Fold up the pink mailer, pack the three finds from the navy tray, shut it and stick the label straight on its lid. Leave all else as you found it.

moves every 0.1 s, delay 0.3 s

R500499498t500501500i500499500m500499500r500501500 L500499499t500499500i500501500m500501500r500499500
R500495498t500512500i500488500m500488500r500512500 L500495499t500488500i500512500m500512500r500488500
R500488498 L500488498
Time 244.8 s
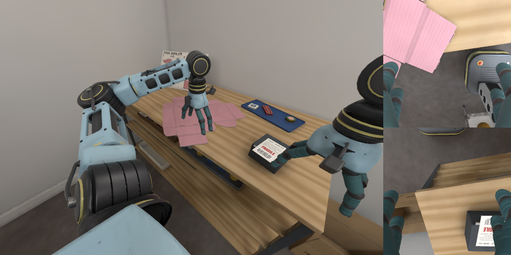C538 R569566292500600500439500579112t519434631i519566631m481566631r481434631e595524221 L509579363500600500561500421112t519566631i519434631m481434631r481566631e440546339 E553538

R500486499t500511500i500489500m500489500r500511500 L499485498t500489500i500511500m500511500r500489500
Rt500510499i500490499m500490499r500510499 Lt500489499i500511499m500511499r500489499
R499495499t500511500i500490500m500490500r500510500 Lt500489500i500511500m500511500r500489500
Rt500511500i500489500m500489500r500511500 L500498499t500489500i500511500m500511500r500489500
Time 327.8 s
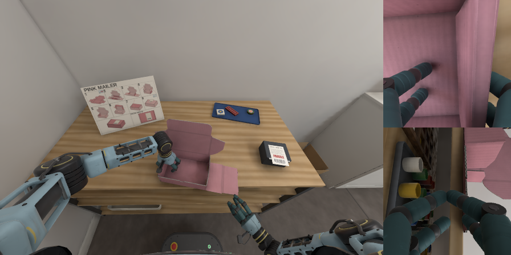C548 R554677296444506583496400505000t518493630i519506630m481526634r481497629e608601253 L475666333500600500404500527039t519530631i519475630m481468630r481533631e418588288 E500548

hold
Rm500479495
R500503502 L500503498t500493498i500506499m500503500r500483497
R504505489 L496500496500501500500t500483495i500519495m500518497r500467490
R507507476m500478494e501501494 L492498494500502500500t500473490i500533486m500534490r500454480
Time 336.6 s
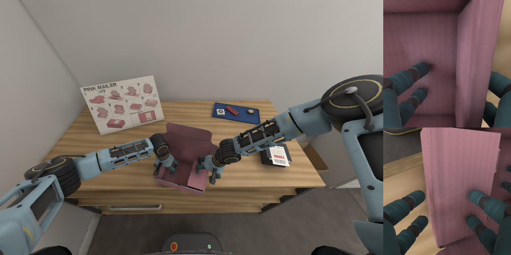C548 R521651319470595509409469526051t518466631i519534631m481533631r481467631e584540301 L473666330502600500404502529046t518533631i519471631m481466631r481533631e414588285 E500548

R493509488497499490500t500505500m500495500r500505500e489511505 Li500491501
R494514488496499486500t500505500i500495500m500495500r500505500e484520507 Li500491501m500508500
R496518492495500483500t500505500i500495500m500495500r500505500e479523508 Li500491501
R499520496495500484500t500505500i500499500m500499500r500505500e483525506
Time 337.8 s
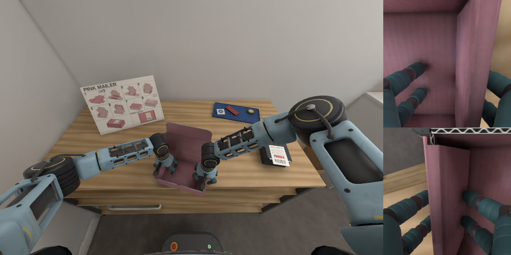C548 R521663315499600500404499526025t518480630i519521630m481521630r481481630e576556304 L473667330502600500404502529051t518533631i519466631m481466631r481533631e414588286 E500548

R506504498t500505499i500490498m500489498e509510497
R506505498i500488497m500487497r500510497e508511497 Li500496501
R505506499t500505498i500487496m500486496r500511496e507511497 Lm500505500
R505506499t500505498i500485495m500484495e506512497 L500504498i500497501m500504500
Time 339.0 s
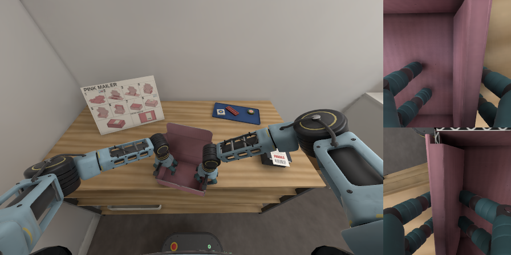C548 R522663315499600500404499526019t518484629i519520629m481520629r481485629e582561302 L473666330500600500404500529055t518533631i519462632m481471631r481533631e415587286 E500548

Rt500512495i500476490m500475490r500522490 Li500504499
Rt500513495i500475490m500474489r500523489
Rt500513494i500474489m500473488r500524488
hold
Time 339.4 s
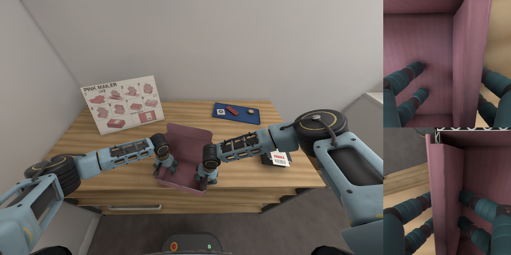C548 R523663315499600500404499526018t518485629i519519629m481520629r481485629e582561302 L473666330500600500404500529052t518533631i519465632m481468631r481533631e415587286 E500548

Rt500513494r500524487 L502500500i500499500
Ri500484492m500483492 Li500499500
Rt500511495i500483491m500482491r500521488
Ri500482490m500481490r500522487
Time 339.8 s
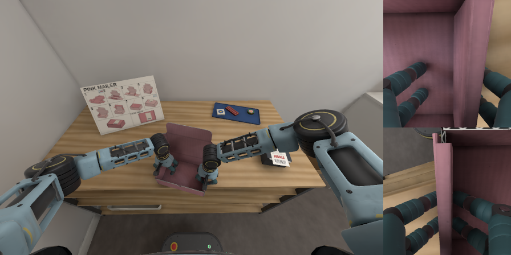C548 R523664315499600500404499526004t518490626i519510627m481510627r481491627e582562302 L473666330500600500404500529049t518533631i519468631m481468631r481533631e415587286 E500548

Rt500512495i500481490m500479489r500523486
Rt500512494i500479489m500478488r500524485
Rt500491500i500506498m500507498r500493498
Rt500486500
Rt500485499i500506498
Rt500492500i500506498m500507498r500493498
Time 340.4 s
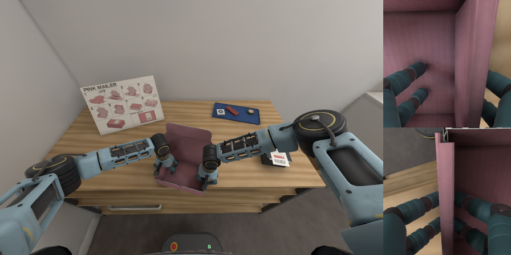C548 R523664315500600500404500527004t518489626i519510627m481511627r481490627e582562302 L473666330500600500404500529050t518533631i519467631m481468631r481533631e415587286 E500548

Rt500500503i500511503m500509503r500490503
Ri500506503m500504503r500494503
R500500499t500502504i500501503m500499503r500499503
Ri500499503m500498503r500501503
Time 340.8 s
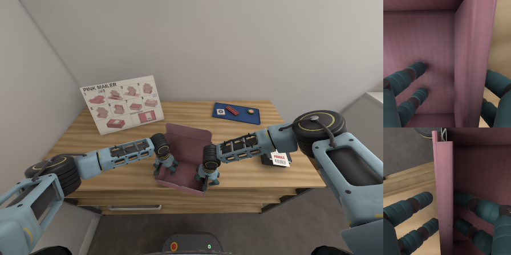C548 R523665314500600500404500526027t518477628i519520626m481521626r481480626e582562301 L473666329500600500404500529050t518533631i519467631m481468631r481533631e415587285 E500548

Rt500499502m500500503r500500503
Ri500501503m500502503
Ri500502502m500502502r500498502
hold
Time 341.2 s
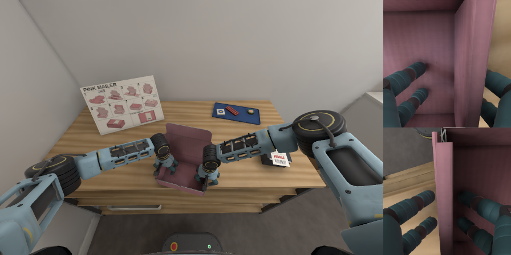C548 R523665314500600500404500526026t518478631i519521629m481520629r481479629e582562301 L473666329500600500404500529050t518533631i519467631m481468631r481533631e415587285 E500548

Ri500501501
hold
Lt500494500i500506500m500506500r500494500
L500498497500498500500t500488500i500512500m500512500r500488500
R501500499501500500500 L499497494t500488500i500512500r500488500
R501500498503500499500 L498497495500498500500t500488500i500512500m500512500r500488500
R500498498507500498500e502503499 L497498497t500488500i500512500m500512500r500503500
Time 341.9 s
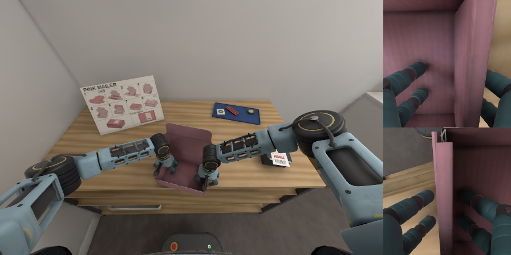C548 R523665314500600500404500526029t518477631i519523631m481522631r481477631e582562301 L473666329500600500404500529046t518531631i519469631m481470631r481531631e415587285 E500548

R500493497515500495500e501504499 L497499499500499500500t500494500i500507500m500506500r500499500
R500487497524500493500 L496500500t501490496i500516494m500516494r500482494
R500482497532500491500 L496500500t501480489i500531482m500530483r500462482
R499479498538500490500e480505504 L496500500t500473484i500538473m500537474r500455472
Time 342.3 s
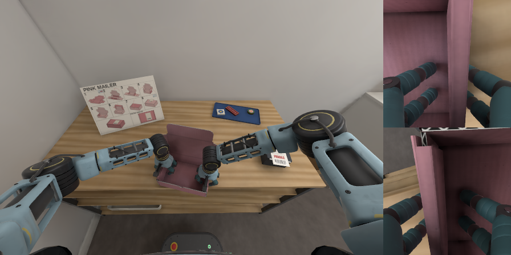C548 R523665314501600504404500526029t518477631i519523631m481522631r481477631e582562301 L472665328500600500404500527016t518516631i519483631m481484631r481522631e414587285 E500548

R499479499541500489500e475517502 L496499500t500477487i500533477m500531478r500465477
R498480500542500489500 L496499500i500533477
R499482500540500490500 L496499500
R499485500537500491500 L496500500
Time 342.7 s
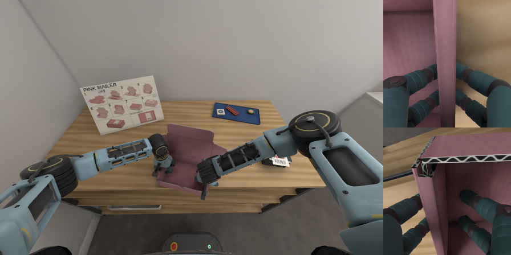C548 R524659314511592537404501526029t518477631i519523631m481522631r481477631e577564302 L471666329500600500404500526003t519510628i519491629m481492628r481510629e413587284 E500548

R500489499529500493500 L496501500
R500493499521500494500 L496502500
R500496499512500496500
R500498499506500498500
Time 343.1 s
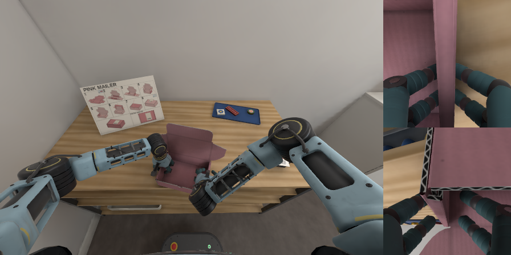C548 R524653316520564574404500526029t518477631i519523631m481522631r481477631e566571302 L470666329500600500404500527003t519510628i519491629m481492628r481510629e412587284 E500548

L500501499
R501500499
hold
hold
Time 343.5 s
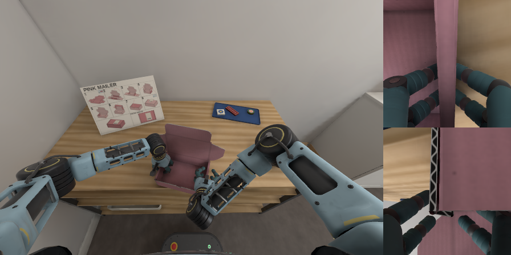C548 R523652316522555581404500526029t518477631i519523631m481522631r481477631e563574301 L469666329500600500404500527003t519510628i519491629m481492628r481510629e412587284 E500548

hold
Rt500508500i500493500m500509500r500507500
Rt500510499i500493501m500516501r500515495
Rt500509500i500492501m500516501r500516495
Ri500492500m500516500r500516494
Ri500491499r500515493
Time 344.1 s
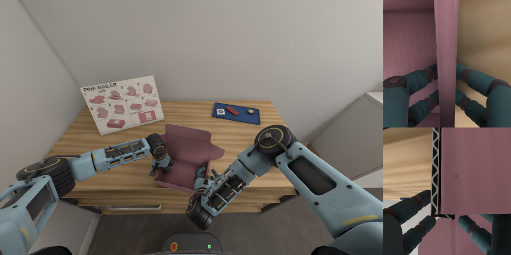C548 R524652316522555581404500526019t518483631i519519631m481528631r481482630e563574301 L469666329500600500404500527002t519510628i519491629m481492628r481510629e412587284 E500548

Rr500514492
Ri500492499r500514492
Ri500489498r500511492
Ri500488497r500508493
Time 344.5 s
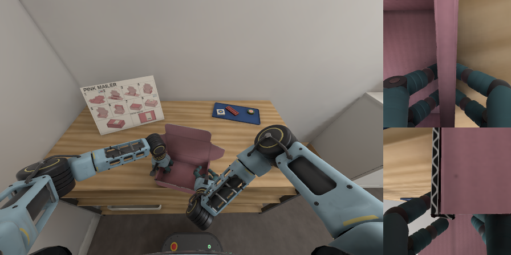C548 R523652316522555581404500526009t518487631i519512632m481542631r481498624e563574301 L469666329500600500404500527002t519510628i519491629m481492628r481510629e412587284 E500548

Ri500486495r500504494
Rt500501499i500486493
Rt501501499i500487494r500501498 Lt500479488m500532477r500466476
Rt501502498i500488494
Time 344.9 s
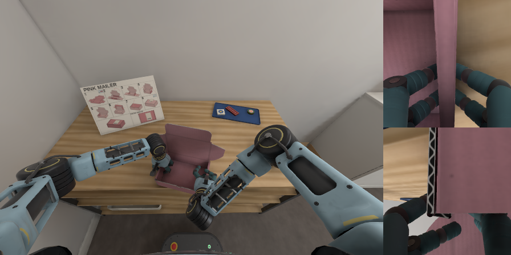C548 R523652316522555581404500526006t518487632i519510633m481544631r481511615e563574301 L469666329500600500404500527002t519510628i519491629m481492628r481510629e412587284 E500548

Ri500489495
R502501499499500500500t500504499i500490495
R502504499497500501500i500491495
R502507499
R501510499
R501512499
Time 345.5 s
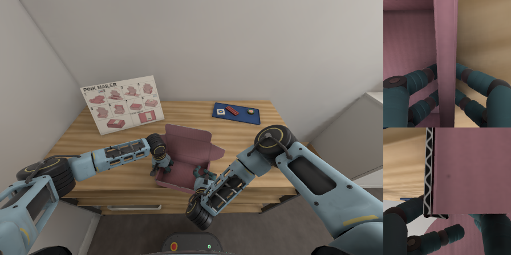C548 R523652316522555581404500526005t519487631i519509632m481544631r481512612e563574301 L469666329500600500404500527002t519510628i519491629m481492628r481510629e412587284 E500548

R501511499
R501510499t500500501i500499500
R502509499i500498500
R502509499i500497500
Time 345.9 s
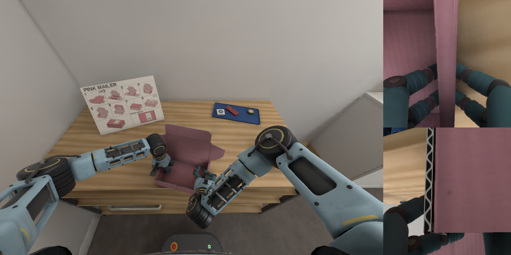C548 R523655316521557579404499527005t519488631i519509631m481544631r481512612e563575301 L469666329500600500404500527002t519510628i519491629m481492628r481510629e412587284 E500548

R501509499t499502499i500495500
R501509498t499502498i500493499r500498503
Ri500491498r500496506
hold
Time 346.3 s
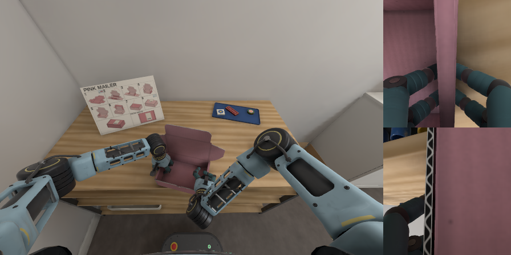C548 R523656317521557580404499527007t519487632i519510632m481544631r481514610e563576300 L469666330500600500404500527002t519510628i519491629m481492628r481510629e412587284 E500548

hold
R497504508499495499500 L494501501500496500500
R492501519499491499500e508496502 L488500503500491500500
R486500533499486499500e516496501 L480500505500486501500
R482500542500483499500t501502500i500501498r500496504e522498500 L476500507500482500500t500480489r501466475
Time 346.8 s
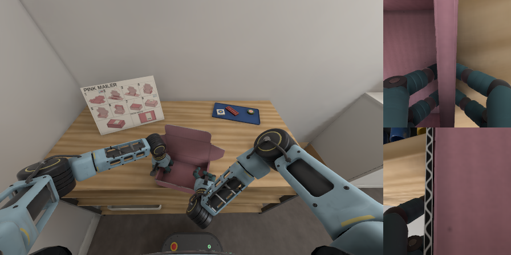C548 R523657317521557580403499526006t518487631i519509633m481544631r481514610e563576301 L469666330500600500403500526002t519510628i519491629m481491628r481510629e412587285 E500548

R479500546500480499500t502503501i500504499r500495505e523500498 L473500507500480500500
R477500548501478500500t503505500i500506499r500493505e523502497 L473500506500479500500
R475500547501478500500t502507500i500503498r500492507e521504496 L474500505500479501500
R475501546501478501500t501508498i500499499r500491507e518506495 L476500505500479501500
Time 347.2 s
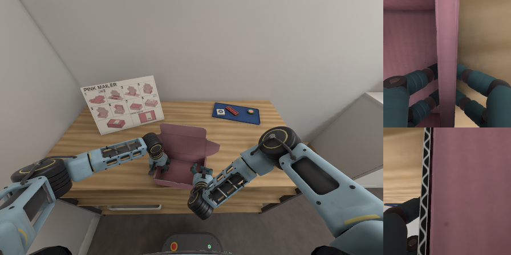C548 R517656328508558581400500509007t519486632i519510632m481544631r481514611e569575301 L462666331500600500400500509003t519510628i519491629m481491628r481510629e409586282 E500548

R477501541500480501500t499508497i500496500r500491508e513506496 L480500505500481500500
R480501535500483501500e507503498 L484500505500484500500
R487501523 L490500503
R493501513
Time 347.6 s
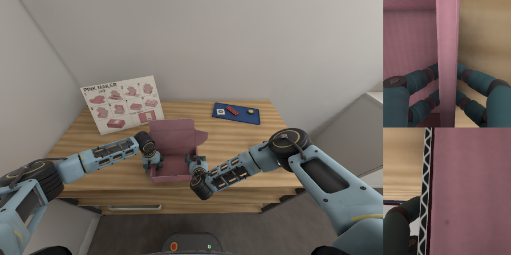C548 R509656343489557581401501486007t520488632i519511631m481544631r481512612e574577300 L454666334500600500401500486002t519510628i519491628m481491628r481510629e405586280 E500548

Rt498499498i500495499r500501499 L498500500499498500500
Rt497498497i500493498
Rt496498496i500491497
R500501500500499500500t497500498i500490497
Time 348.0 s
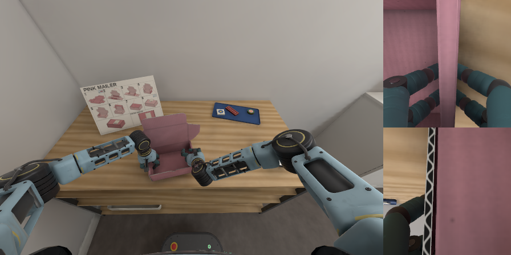C548 R505656349482558580403500477006t520488632i519510632m481544631r481512613e575576299 L452666334500600500403500477003t519510628i519491629m481491628r481510629e405585279 E500548

Rt499502500i500490496r500500501
Rt502504502
hold
Rt501501500i500501500 Lt500489495i500518490m500518490r500481489
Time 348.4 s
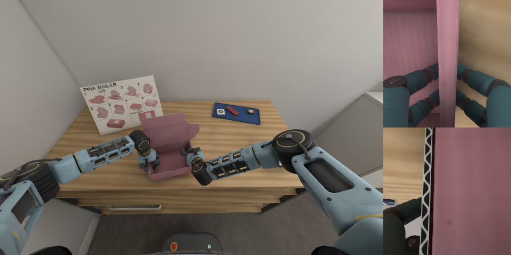C548 R505656349481558579403500477006t516485629i519508631m481544631r481513612e575576299 L452666334500600500403500477003t519510628i519491629m481491628r481510629e405585279 E500548

Rt499499498i500499500r500500499 Lt500499500i500499500m500499500r500499500
Rt498497498i500502500m500502500r500498500 Lt500502500i500498500m500498500r500502500
Rt499495499i500503500m500505500r500495501 Lt500504500i500496500m500496500r500504500
Rt500487500i500516499m500511500r500477511 Lt500512501i500489501m500489501r500512501
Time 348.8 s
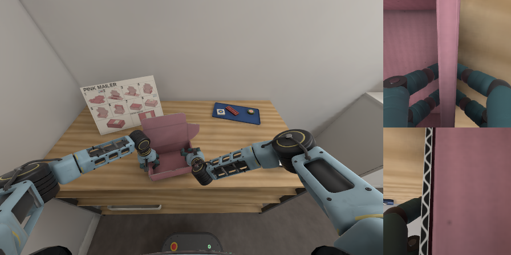C548 R505656349481558579403500476007t517485630i519509632m481544631r481513611e575576299 L452666334500600500403500477005t519511629i519489629m481490629r481511629e405585279 E500548

Rt501475501i500539497m500521500r500454518 Lt500523501i500476501m500476501r500522501
Rt502469502i500541499r500431516 Lt500519502i500476501m500477502r500519502
Rt502476501i500530499r500424506 Li500480500m500482501
Ri500514499r500428494 Li500488500m500489501
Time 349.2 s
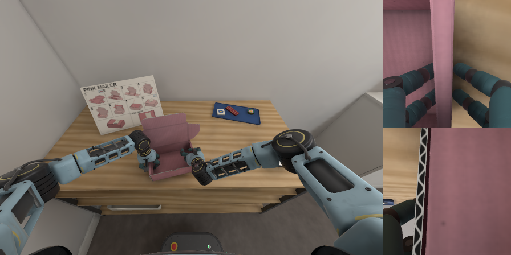C548 R505656349481557580403500476047t517468631i519530632m481558632r481496620e575576300 L452666334500600500403500477036t519527630i519474630m481475630r481525630e405585280 E500548

Rt501495500m500501500r500430485 L500502500500500501500m500496500
Rt501499500i500501500m500497500r500434484 L500502500i500499500
Rm500494500r500438483 Li500502500m500504500r500501500
Rt501503501m500491500r500439482 Li500504500m500506500
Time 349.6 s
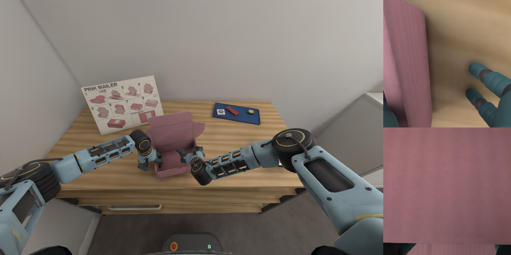C548 R504655348480558579404502474090t518445630i519551631m481566631r481469629e575576300 L452666335500600500403500477060t519534631i519457630m481457631r481533631e406585281 E500548

R509507505500504503500t500505501m500490499 Li500506501m500508501
Rt500506502m500491500 Li500507501m500510501
Rt500507502 Li500509501m500511501
Rt500507502 Li500510501m500512500
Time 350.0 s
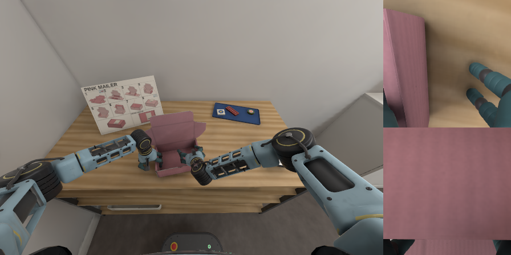C548 R504655348479558579404503473091t519444630i519551631m481558631r481467630e575575301 L453666335499600500403499477059t519534631i519458630m481457630r481534631e406585281 E500548

Rt500507502 Li500510500m500513500
Rt500508502 Li500511500m500514499
Li500512499m500515499
Rt499508502 Li500512499m500516499
Rt499509502 Li500513499m500516499
